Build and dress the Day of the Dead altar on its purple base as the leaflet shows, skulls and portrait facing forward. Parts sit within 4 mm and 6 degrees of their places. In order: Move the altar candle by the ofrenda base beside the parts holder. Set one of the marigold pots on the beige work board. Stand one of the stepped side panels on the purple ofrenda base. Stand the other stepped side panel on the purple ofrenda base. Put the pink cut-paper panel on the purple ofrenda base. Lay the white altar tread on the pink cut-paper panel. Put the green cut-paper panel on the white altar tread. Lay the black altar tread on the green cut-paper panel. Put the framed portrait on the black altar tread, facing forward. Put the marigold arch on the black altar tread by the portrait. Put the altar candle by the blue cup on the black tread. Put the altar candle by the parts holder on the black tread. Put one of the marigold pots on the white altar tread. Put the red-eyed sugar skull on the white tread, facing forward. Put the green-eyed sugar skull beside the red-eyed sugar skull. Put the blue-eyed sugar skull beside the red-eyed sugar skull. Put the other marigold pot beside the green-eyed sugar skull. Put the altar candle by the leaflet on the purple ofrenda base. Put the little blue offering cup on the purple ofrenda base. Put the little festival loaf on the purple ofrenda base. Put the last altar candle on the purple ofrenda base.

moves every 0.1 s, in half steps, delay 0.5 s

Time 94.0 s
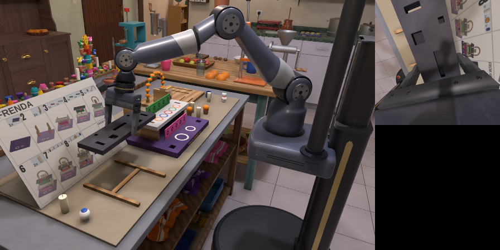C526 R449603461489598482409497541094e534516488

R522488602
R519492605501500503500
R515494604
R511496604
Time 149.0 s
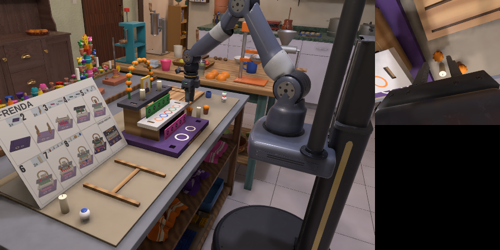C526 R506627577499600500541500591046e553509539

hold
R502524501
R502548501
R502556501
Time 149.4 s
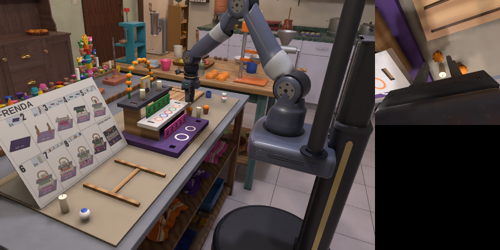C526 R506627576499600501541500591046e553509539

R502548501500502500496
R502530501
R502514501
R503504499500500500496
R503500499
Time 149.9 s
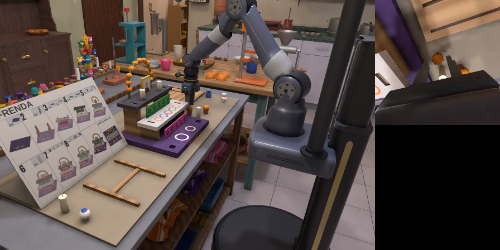C526 R506636577499600500541500591046e550513542

R503498499500498500496
hold
R500498500499500502496
hold
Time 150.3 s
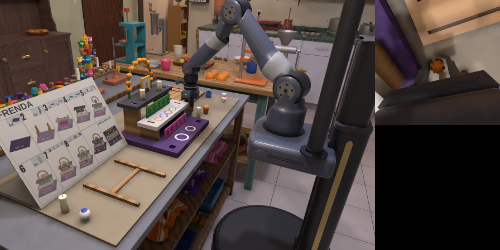C526 R506640577500600500542500591038e548516544

R502500501500500500496
hold
hold
hold
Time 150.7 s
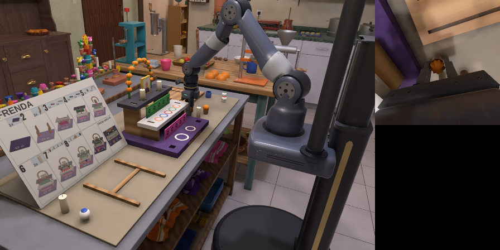C526 R506640577499600500541500591030e548516544

R503470499500500500496
R501438496
R496414488
R491406478
R482410461
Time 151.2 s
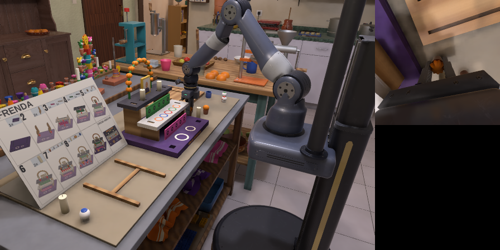C526 R506640577499600500541500591029e548516544

R475422446
R469436433
R464448423
R461462415
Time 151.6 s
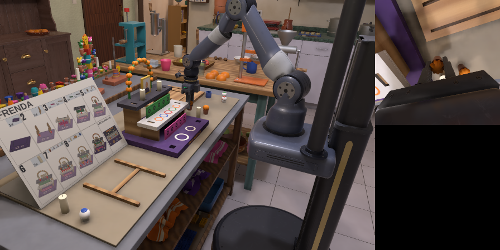C526 R505626575499600500541500591028e554507537

R461474413
R459484408498500499500
R458494410
R457500408
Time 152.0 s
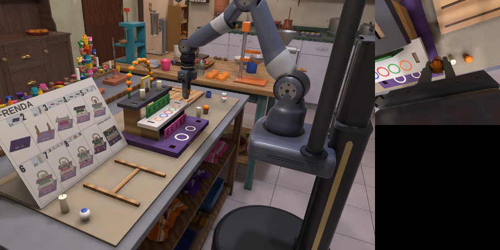C526 R498609560499600500541500591028e558500526

R457502409
R457506409
R460508413
R465512421
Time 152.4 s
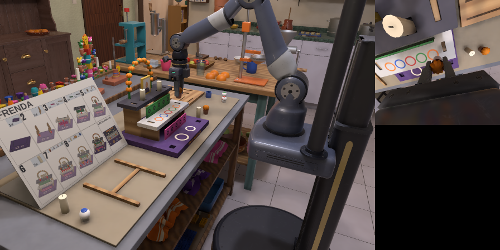C526 R490605542500600500541500591028e555499517

R470514431498500499500
R480516454
R486516474
R494512487
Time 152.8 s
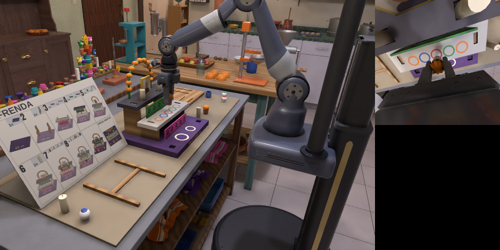C526 R479606520500600500541500591028e549502509

R501504498
R504500501
hold
hold
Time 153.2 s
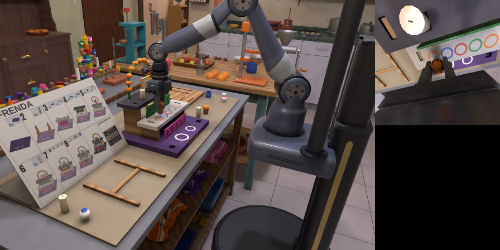C526 R474610509501600499541501591028e544505505

R501500503
hold
R502498501
hold
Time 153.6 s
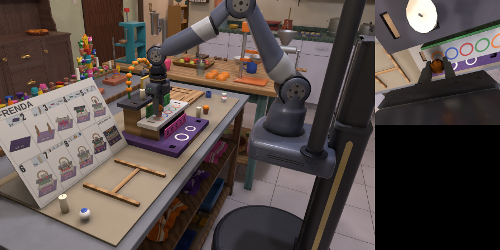C526 R474611508501600499541501591028e544505505

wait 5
R504508501
R503516503
R503516503
R502510501
R502504501
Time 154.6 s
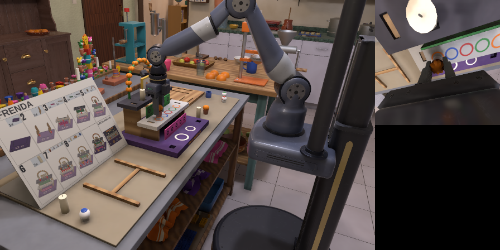C526 R474611508501600499541501591028e544506505

R502500501500500500514
hold
hold
hold
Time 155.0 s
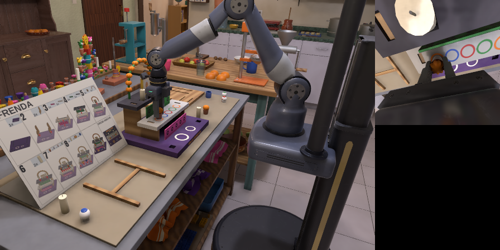C526 R474615508501600499541501591028e542507505

hold
hold
R504470501
R506444507500502500500
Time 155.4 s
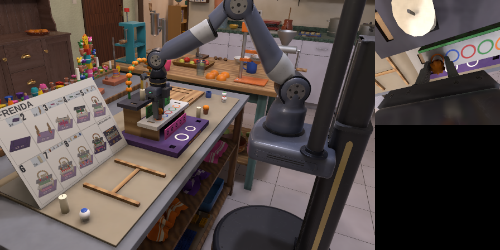C526 R474615508501600499541501591042e542507505

R516438521500508500500
R529450538500514500500
R545462563500520500500
R557478583500524500500
R563492589500522500500
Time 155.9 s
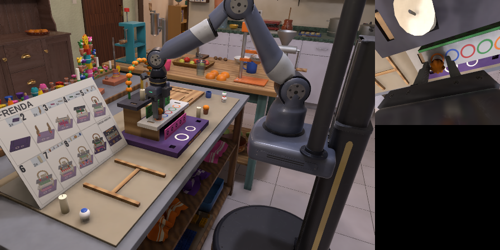C526 R474611508501600499541501591042e545505505

R565502590502520501500
R564508592502520501500
R564512592500520500500
R561516589500518500500
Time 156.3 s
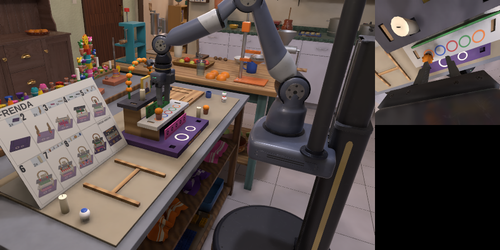C526 R481601519500600499552501585042e554499510

R562516587502518501500
R563518589503518499500
R562522587501516498503
R562524587500516500500
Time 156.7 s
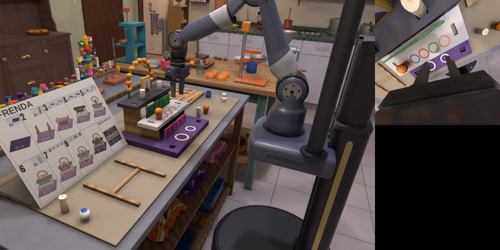C526 R495602539500600499565501576042e561496517

R562524587502516501500
R560524586503516499500
R560524586501516498500
R560524586500516500500
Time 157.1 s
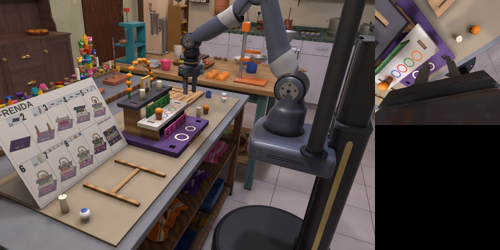C526 R510607561500600499576501565045e565496525

R560526586502516501500
R560526586502516501500
R562526587503518499500
R560526586501518498500
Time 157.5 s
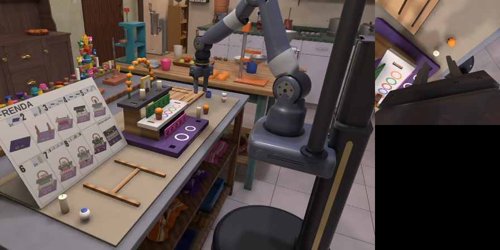C526 R521612578500600499582501557045e568499535

R560528586500518500500
R559528583502520501500
R558528581503522499500
R552526574503522499500
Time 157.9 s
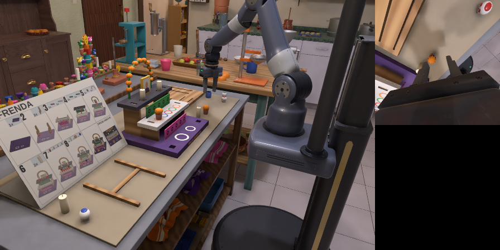C526 R534618598499600500589501546045e571504547

R543524563502520501500
R530520541502514501500
R518518526500508500500
R509512512501504498500
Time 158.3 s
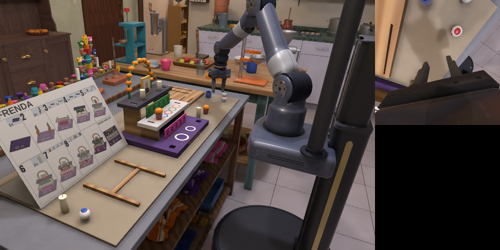C526 R548624617499600500595501532045e575512560

R503506503
hold
R501500498
hold
